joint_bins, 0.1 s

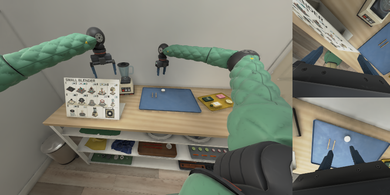R joints 104 59 -105 83 -83 88 -158, 862 -533 207, 0 0 -100, 0 -100 0, 53. L joints 95 20 -79 90 -86 103 -109, 798 -57 321, 0 0 -100, 0 -100 0, 110. Torso joints 703. Base. Camera 144 -43 595, 71 -33 -62, -42 -91 0

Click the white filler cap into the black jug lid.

122 131 128 128 125 122 126 123 128 128 128 128 128 128 128 255 128 128 128 128
